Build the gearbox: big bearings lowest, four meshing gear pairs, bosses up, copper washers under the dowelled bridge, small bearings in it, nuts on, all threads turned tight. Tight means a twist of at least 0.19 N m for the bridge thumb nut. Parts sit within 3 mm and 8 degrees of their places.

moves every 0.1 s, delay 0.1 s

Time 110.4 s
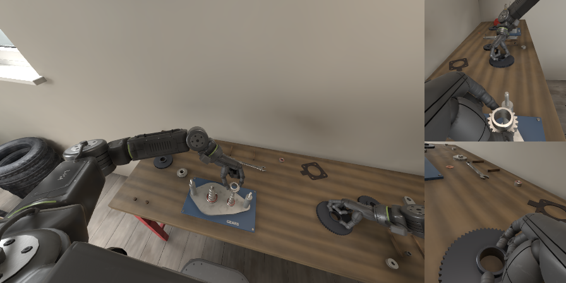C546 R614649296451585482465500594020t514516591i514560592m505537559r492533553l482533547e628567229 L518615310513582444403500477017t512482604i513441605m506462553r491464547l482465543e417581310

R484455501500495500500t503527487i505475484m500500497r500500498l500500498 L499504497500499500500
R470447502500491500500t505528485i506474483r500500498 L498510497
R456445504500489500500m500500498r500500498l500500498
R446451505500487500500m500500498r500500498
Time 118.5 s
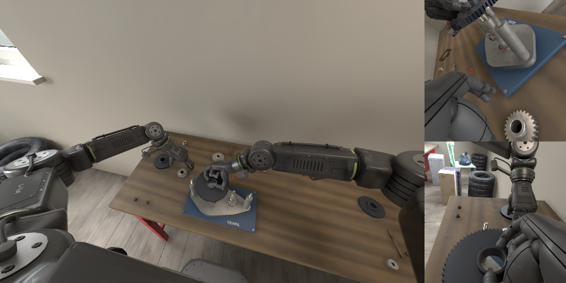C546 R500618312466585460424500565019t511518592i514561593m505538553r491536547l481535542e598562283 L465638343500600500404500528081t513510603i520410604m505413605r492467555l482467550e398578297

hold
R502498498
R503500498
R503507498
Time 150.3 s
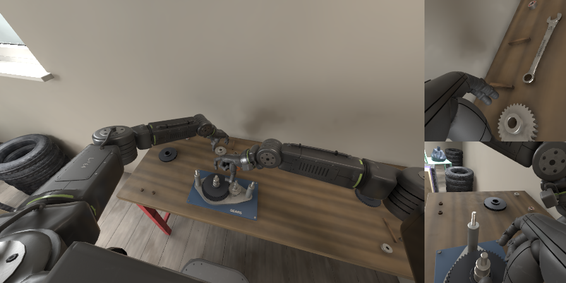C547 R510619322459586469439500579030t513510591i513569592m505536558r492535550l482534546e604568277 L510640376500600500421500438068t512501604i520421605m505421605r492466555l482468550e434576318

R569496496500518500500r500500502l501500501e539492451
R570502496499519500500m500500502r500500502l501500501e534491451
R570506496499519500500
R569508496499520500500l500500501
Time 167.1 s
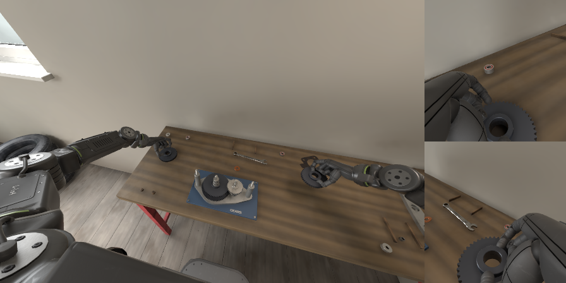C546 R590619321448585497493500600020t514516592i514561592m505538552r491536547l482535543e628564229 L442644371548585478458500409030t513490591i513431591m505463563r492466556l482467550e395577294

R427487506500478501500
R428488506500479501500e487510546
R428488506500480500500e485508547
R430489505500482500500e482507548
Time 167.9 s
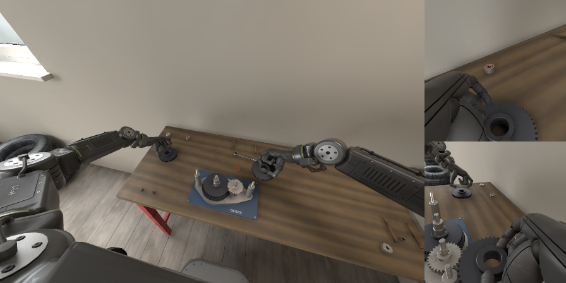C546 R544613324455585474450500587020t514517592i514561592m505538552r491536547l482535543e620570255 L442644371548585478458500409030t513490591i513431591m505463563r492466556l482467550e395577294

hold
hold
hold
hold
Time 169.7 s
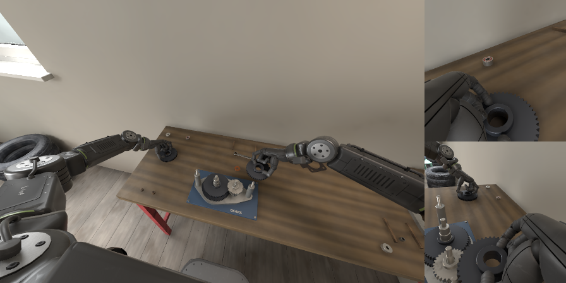C546 R541612325455585473448500585020t514517592i514561592m505538552r491536547l482535543e619570258 L442649371548585478458500409027t514488590i513434591m505463563r492466556l482467550e397580295

Li501505500
Lt500496500i501505500
Lt499500500i501505500
Lt500493499i501508498m500500499r500500499l501500499
Lt501483496i503516493m500500497r500500497l501500498
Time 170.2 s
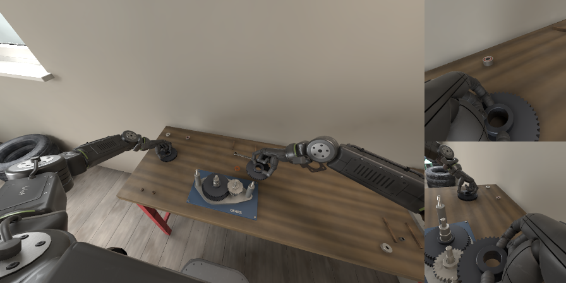C546 R541613325455585473448500585020t514517592i514561592m505538552r491536547l482535543e619570258 L442650371548585478458500409021t514485590i514440591m505463562r492466556l482467550e397580295

L500500498t502475492i504522488
Lm500500497l501500498
L501496498t502474489i504524486m500500497r500500498l501500498
L501488498r500500498
L502473498500502500500m500500497r500500498l500500498
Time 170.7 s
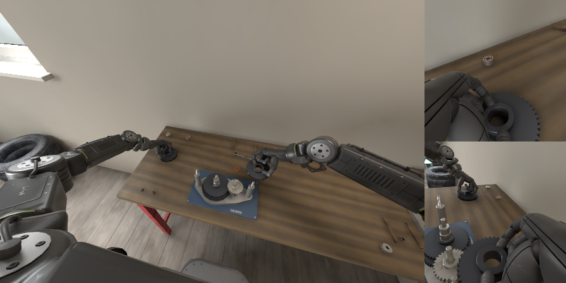C546 R541612325455585473448500585020t514517592i514561592m505538552r491536547l482535543e619570258 L442650371547585478458500409020t515484591i515440592m505463559r492466553l483467548e397580295

L502455498500504500500t501477490i504523487r500500498l500500498
L505440495500508500500t502475488i505525485m500500497r500500498
L510434492501511500500r500500498l500500498e489471499
L517434487501513500500m500500498r500499498l500499498e491472500
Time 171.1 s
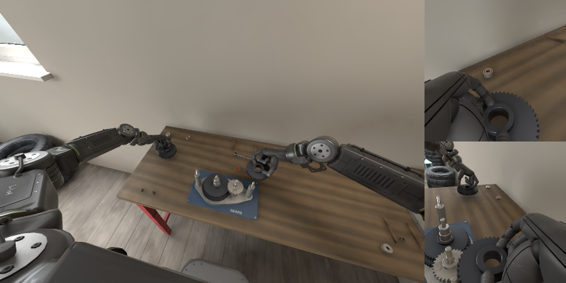C547 R541612324456585473448500585020t514517592i514561592m505538552r491536547l482535543e619570257 L443638370546585476454500411019t513483591i515439592m505463555r492467550l483467545e394574293

L524439481500514500500m500499498
L532446475500514500500
R501498498 L539454469500515500500
L545463465500515499500r500499499l500499499
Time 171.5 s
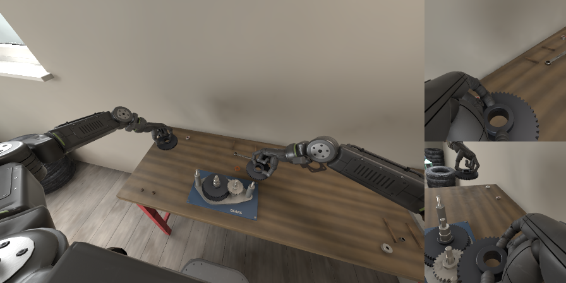C547 R541613324455585473448500585020t514517592i514561592m505538552r491536547l482535543e619570258 L450618365542586470441500419020t513483592i515439592m505463553r492466548l482466544e390566292

L549472461500516499500
L552481459499516499500
L553488458500516500500
L554493458500516500500r499499499l500499500e513501515
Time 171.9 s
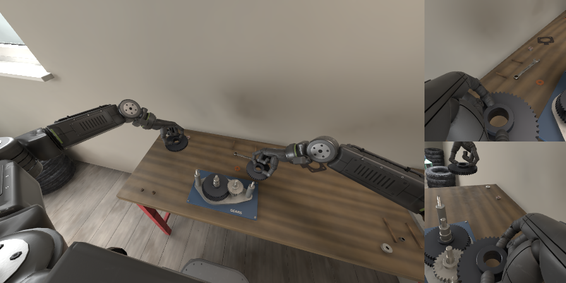C546 R541612324455585473448500585020t514517592i514561592m505538552r491536547l482535543e619570258 L465609353536585463428500431020t513483592i515439592m505462553r492465547l482465543e390564293

L554496457500516500500e516501518
L554499457499515500500
L554501457499514499500
L554505458500513499500
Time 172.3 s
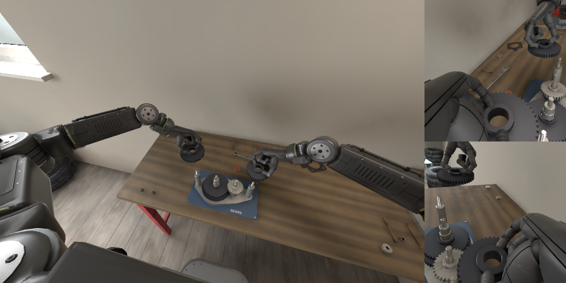C546 R541613324456585473448500585020t514517592i514561592m505538552r491536547l482535543e619570258 L483608339528586457417500445020t513483592i515439592m505462553r491464547l482465543e394564298

L552510459500513499500
L544516465500511500500
L530520475500508500500
L516520485
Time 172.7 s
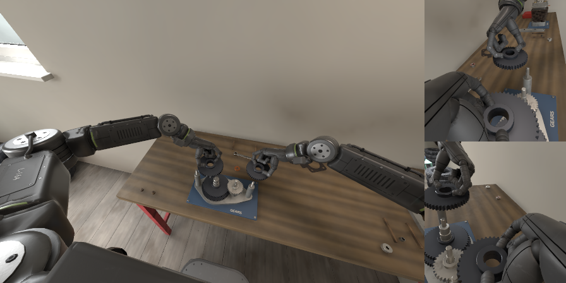C546 R541612324455585473448500585020t514517592i514561592m505538552r491536547l482535543e619570258 L500611326522585453409500458020t513483592i515439592m505462553r491464547l482465543e402568305

Lt504475488e508505504
hold
hold
hold
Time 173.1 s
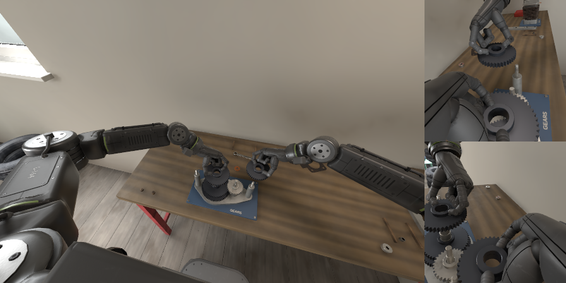C546 R541612324455585473448500585020t514517592i514561592m505538552r491536547l482535543e619570257 L504617322520585452408500461020t514483592i515439592m505462553r491464547l482465543e406571306

hold
L499501499
L499505499
L498513499
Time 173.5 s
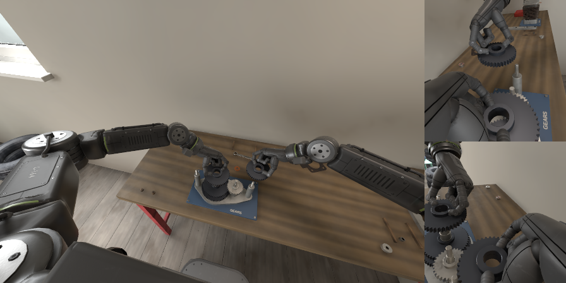C546 R541613324455585473448500585020t514517592i514561592m505538552r491536547l482535543e619570258 L504617323520585452408500461020t515483592i515439592m505462553r491464547l482465543e406570306

L499521499
L499528499
L500530499
L500528499
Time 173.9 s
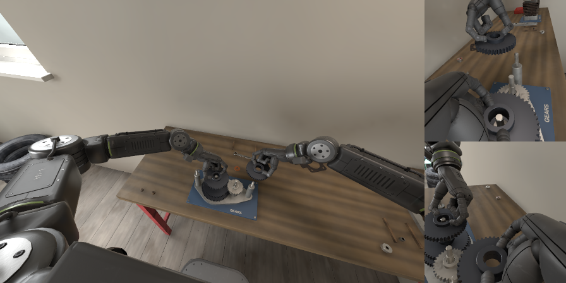C546 R541613324455585473448500585020t514517592i514561592m505538552r491536547l482535543e619570258 L504625323520585452408500461020t515483592i515439592m505462553r491464547l482465543e406574306

L500523498
L499514498
hold
hold
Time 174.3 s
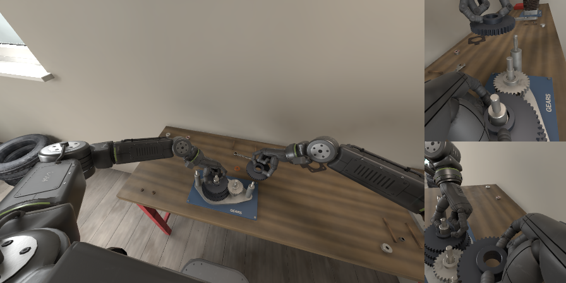C546 R541613324455585473448500585020t514517592i514561592m505538552r491536547l482535543e619570258 L504633323520585452408500461020t516483592i515440592m505462553r491464547l482465543e408578305

L500498499
hold
Rt502524488
L500498499t501486495i502514494
Lt500500499i500501500
R495497498 L500492498t500501500i500499500e500495502
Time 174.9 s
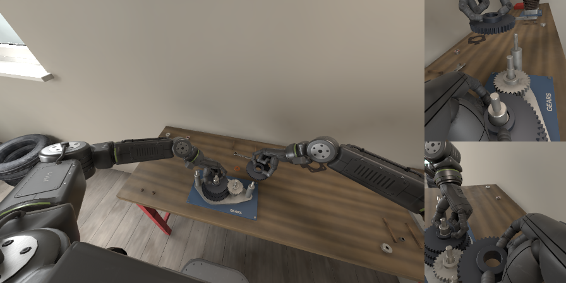C546 R541613324455585473448500585020t513517591i514561592m505538552r491536547l482535543e619570258 L504633323520585452408500461020t516483592i515440592m505462553r491464547l482465543e408578305

R485494498 L500483498t500502500i500498500e499491503
R470491497 L497470500501499500500t500501500i500500499e494484502
R454488497 L492456504503495501500t499503500i499496500m500501503r500500501l500501501e487476499
R443488496 L483452512506490502500t498502499i499497499m500501506r500502505l501502504
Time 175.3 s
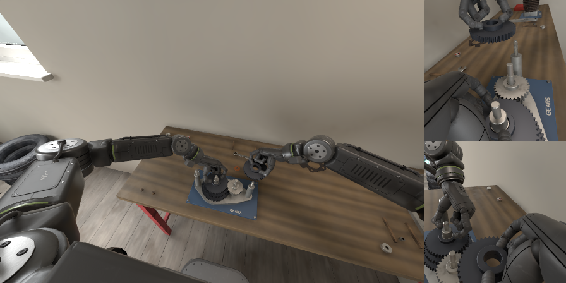C546 R537612324455585473448500585020t513517591i514561592m505538552r491536547l482535543e617570260 L504629323520585452408500461022t516485592i515438592m505462553r491464547l482465543e407575306

R437489496 L472460520509485504500t498501499m500502506r500501504l500501503
R437496495 L464474526510482506500m500500505l500501505
R439506495 L460485529511480507500m500500504r500502503l500501503
R450516496 L461493529510479508500l501501503
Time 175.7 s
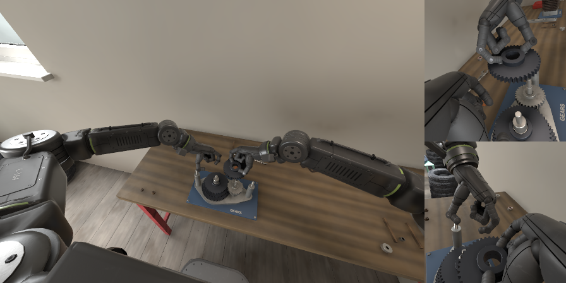C546 R517609323456585473448500585019t513517591i514561592m505538552r491536547l482535543e610570271 L496615329523590463415500448024t514487591i514435591m505464559r491465551l482466546e399566302

R468523497 L462497529510479508500r500501503
R485522498 L464502528510479509500m500500501
L466507527510479510500l500500501
R500505499 L468514525509479511500r500499501
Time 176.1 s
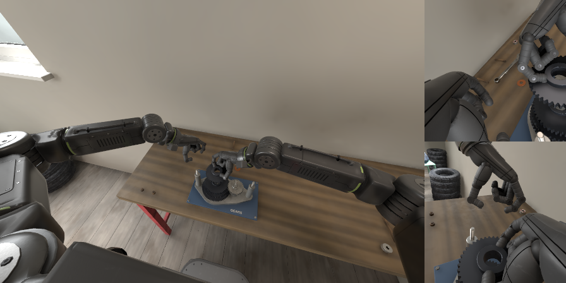C546 R504615322456585473448500585019t513517591i514561592m505538552r491536547l482535543e602575277 L483614340522595479430500429024t513487591i514435591m505464562r491467554l482467549e393562296

L470523523508479511500
L475533520507479512500
L480543516507479512500e510515508
L487546511506481512500e513518511
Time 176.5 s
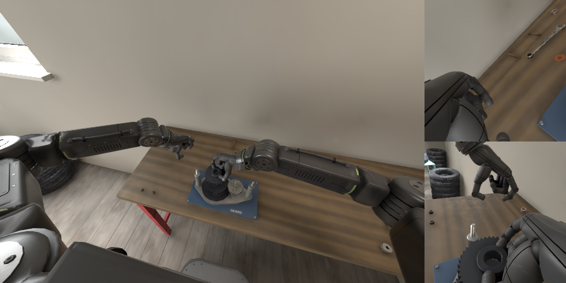C546 R504617322455585473448500585019t513517591i514561592m505538552r491536547l482535543e601576278 L472621349513599492449500414024t513487591i514435591m505464562r491466555l482467550e391564294

L494544506505484510500e516520512
L499533502504489507500e514517510
L501520499502493504500
hold
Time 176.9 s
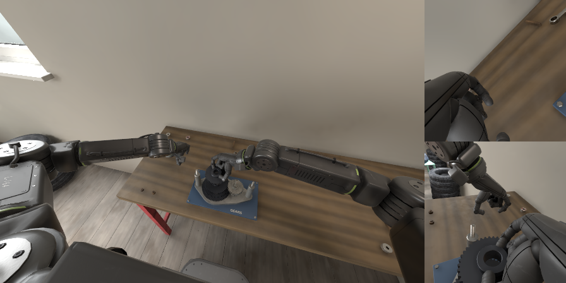C546 R504617322455585473448500585019t513517591i514561592m505538552r491536547l482535543e601576277 L468636352502600499467500406024t513487591i514435591m505464562r491466555l482467550e395569297

R501498498
Rt504523489
hold
hold
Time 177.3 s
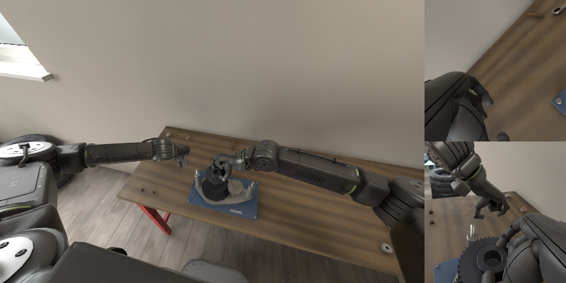C546 R504617322455585473448500585019t513517592i514561592m505538552r491536547l482535543e601576277 L468638352500600500470500405024t513487591i514435591m505464562r491466555l482467550e396571298

L500499499
R501499499
R502501499
R502506499
R502512499
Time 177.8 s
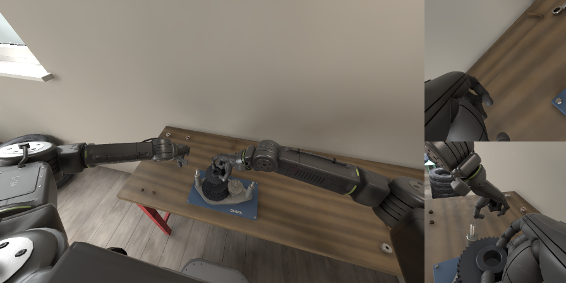C546 R504618322455585473448500585020t514517592i514561592m505538552r491536547l482535543e601576277 L468638352500600500470500405024t513487591i514435591m505464562r491466555l482467550e396571298

R501517498
R501520498e497508499
R501520499e497508499
R501517499e497507499
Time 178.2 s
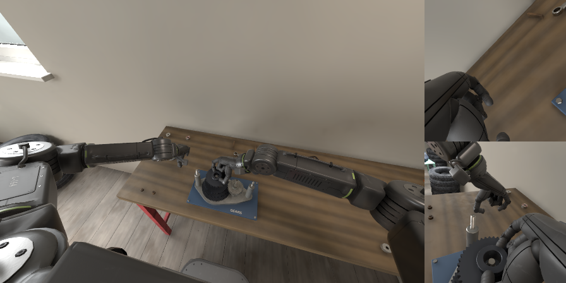C546 R504623322455585473448500585020t514517592i514561592m505538552r491536547l482535543e601579277 L468638352500600500470500405024t513487591i514435591m505464562r491466555l482467550e396571298

R501512499e498506499
R501507499e499503500
Re499501501
hold
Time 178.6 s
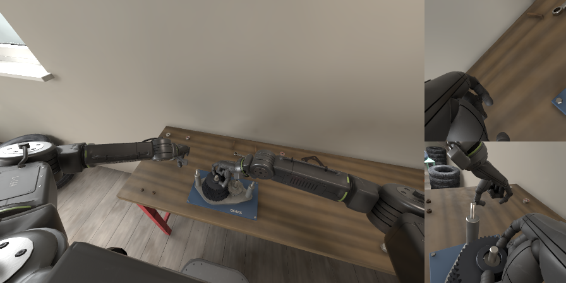C546 R504628322455585473448500585020t514517592i514561592m505538552r491536547l482535543e600581276 L468638352500600500470500405024t513487591i514435591m505464562r491466555l482467550e396571298

hold
hold
hold
R501497499
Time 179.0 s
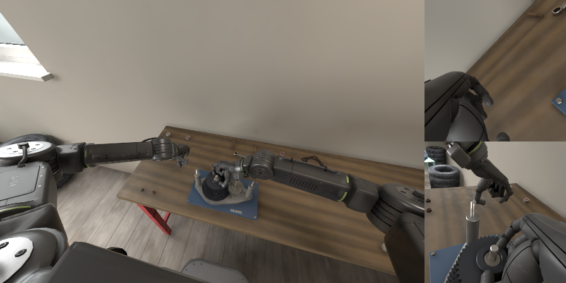C546 R504628322455585473448500585020t514517592i514561592m505538552r491536547l482535543e600581276 L468638352500600500470500405024t513487591i514435591m505464562r491466555l482467550e396571298

hold
hold
Rt502513495i502487495
R501496499t499500500i500499500
R501490499t500499500i500501500
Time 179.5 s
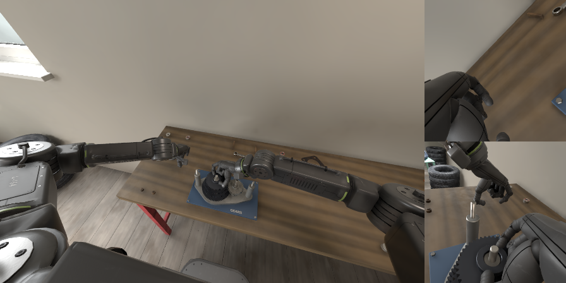C546 R504628322455585473448500585020t515517592i514561592m505538552r491536547l482535543e600581276 L468638352500600500470500405024t513487591i514435591m505464562r491466555l482467550e396571298

R502481499t500498500i500502500
R504469501503501496500t500497500i500503500
R507459503506501491500t498493499i499507499m500499504r500500503l500499503
R511455506509502486500i499507499m500500505r500499503l500499502
